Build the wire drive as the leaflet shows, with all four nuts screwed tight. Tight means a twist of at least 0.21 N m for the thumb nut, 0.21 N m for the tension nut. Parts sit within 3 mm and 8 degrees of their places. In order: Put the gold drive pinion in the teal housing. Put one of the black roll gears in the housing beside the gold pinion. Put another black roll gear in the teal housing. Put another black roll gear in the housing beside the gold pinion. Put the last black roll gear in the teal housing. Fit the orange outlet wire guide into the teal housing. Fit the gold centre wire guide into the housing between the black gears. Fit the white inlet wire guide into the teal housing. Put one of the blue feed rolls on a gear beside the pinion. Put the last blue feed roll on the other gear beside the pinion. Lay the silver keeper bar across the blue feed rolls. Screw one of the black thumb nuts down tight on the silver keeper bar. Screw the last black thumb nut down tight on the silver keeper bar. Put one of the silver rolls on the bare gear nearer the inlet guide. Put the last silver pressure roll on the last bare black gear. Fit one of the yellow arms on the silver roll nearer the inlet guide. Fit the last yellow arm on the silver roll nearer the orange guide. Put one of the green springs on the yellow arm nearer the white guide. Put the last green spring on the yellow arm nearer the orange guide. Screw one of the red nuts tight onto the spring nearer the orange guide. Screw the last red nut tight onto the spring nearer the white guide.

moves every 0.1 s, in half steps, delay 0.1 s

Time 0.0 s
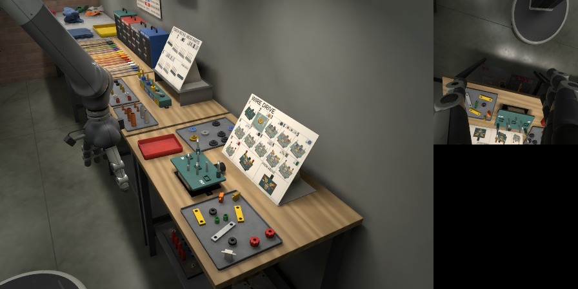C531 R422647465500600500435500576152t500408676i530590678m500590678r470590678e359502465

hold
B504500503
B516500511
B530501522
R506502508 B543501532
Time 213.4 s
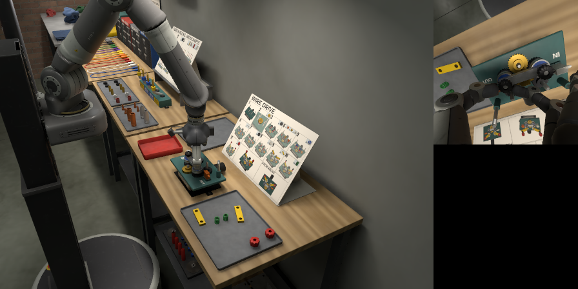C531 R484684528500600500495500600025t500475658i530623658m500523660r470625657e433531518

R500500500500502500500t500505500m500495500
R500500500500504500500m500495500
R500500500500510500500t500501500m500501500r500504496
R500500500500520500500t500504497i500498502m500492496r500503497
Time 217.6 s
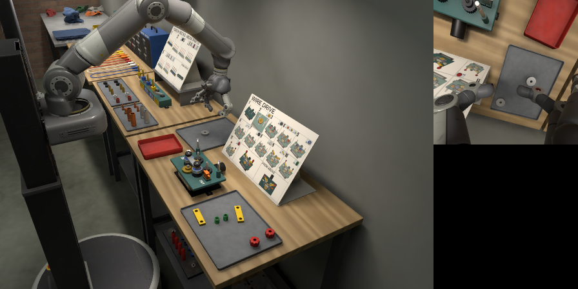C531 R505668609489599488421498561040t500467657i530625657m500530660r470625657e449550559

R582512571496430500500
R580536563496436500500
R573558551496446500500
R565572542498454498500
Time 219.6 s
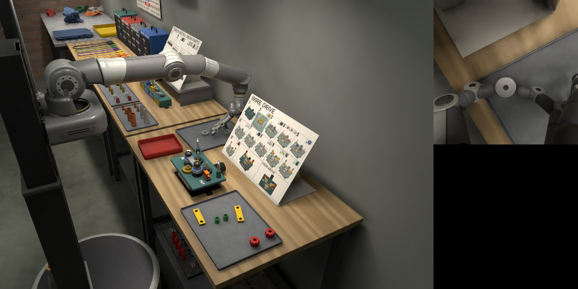C531 R529709628498598480400498500040t500467657i530625657m500530660r470625657e456608585

hold
Rt500505500m500496500
Rt500506500m500490500
Rm500495500
Rm500501500
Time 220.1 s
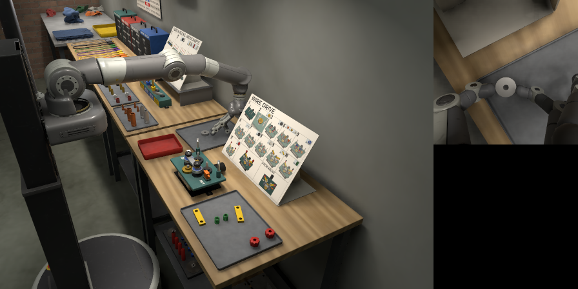C531 R529709628499598480400498500032t500470658i530625657m500526660r470625657e456608585

Rt500501499i500499501m500497498
Rt500504498i500494505m500490496r500496503
Rt500507496i500493506m500484493r500492506
Rt500508496i500492506m500484493r500493506
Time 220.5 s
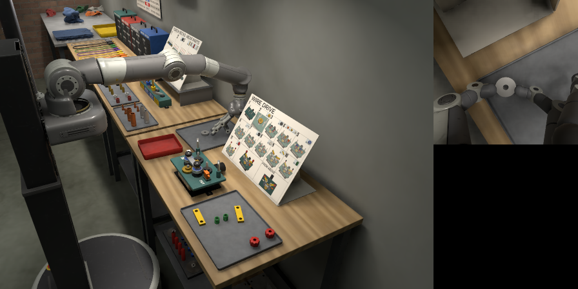C531 R529709628498598480400498500032t500471658i530622659m500526660r470622659e456608585

Rt500510496i500492506m500483493r500492506
R500498498t500508496i500492506m500486494r500492506
R500496498t500505498i500492505m500490497r500492506
R502492500t500504498i500492505m500492497r500492505
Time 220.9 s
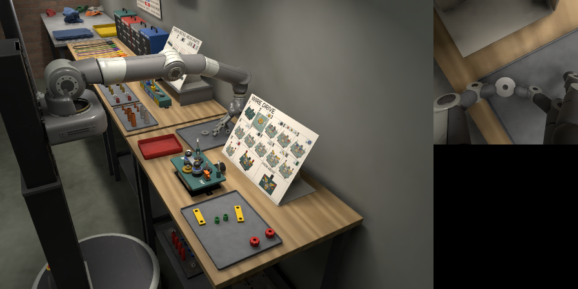C531 R529709628499598480400499500031t500471658i530612667m500525660r470613666e456607584

R500486500t500505497i500492505m500491496r500492505
R500466500t500506497i500492505m500489495r500492505
R500440500i500492505r500492504
R500406500t500507497i500492504m500488495
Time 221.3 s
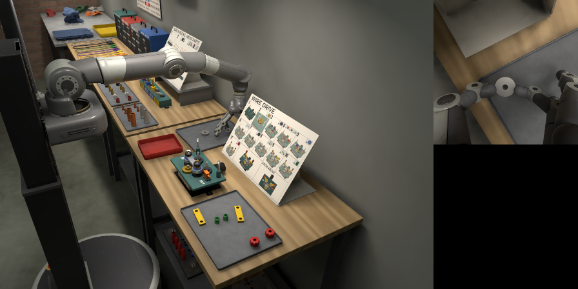C531 R529705628499598480400498500031t500471658i530604672m500525660r470605671e457604584

R494388498500502500500t500509496m500486494r500496502
R479394485500508500500m500485493r500495502
R462412469500514502500t500510495i500498501m500484492
R449428457500520502500e491394447
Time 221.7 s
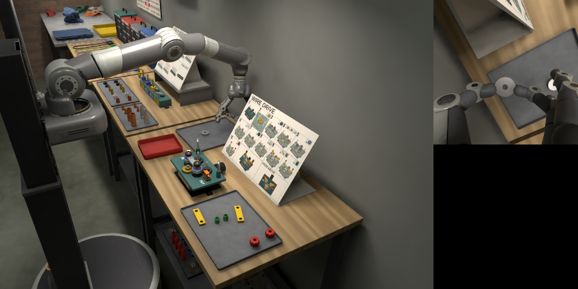C531 R526682626499598481400500504031t500471658i530596676m500525660r470597675e456577577

R439438446500526502500e486396439
R430448435500530502500e478400438
R425458423500534502500e470404434
R422474411500538502500
